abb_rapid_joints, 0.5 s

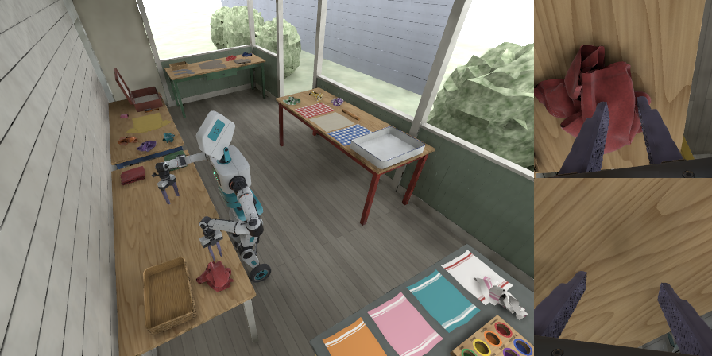R joints 73 29 -53 99 -97 110 -69, 464 -109 238, 0 18 -98, -73 -67 -12, 90. L joints 78 85 -88 129 73 -93 -40, 319 419 119, -1 25 -97, -100 -9 -1, 36. Torso joints 394. Base. Camera 389 1420 1506, -31 -71 -64, -90 44 -5
T_ROB_R: MoveAbsJ [73.0,28.8,-53.0,98.5,-97.4,110.5,-69.0], vmax, fine, tool0;
T_ROB_R: g_MoveTo 89.7;
T_ROB_L: MoveAbsJ [77.8,85.1,-87.8,128.9,73.1,-93.4,-40.0], vmax, fine, tool0;
T_ROB_L: g_MoveTo 35.8;
Set_torso [393.9];
Set_base [0.0,0.0,0.0];

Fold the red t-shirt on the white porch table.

T_ROB_R: MoveAbsJ [73.1,28.7,-53.0,98.5,-97.3,110.6,-69.0], vmax, fine, tool0;
T_ROB_L: MoveAbsJ [79.4,83.0,-100.6,127.3,65.5,-85.1,-41.2], vmax, fine, tool0;
Set_torso [392.6];
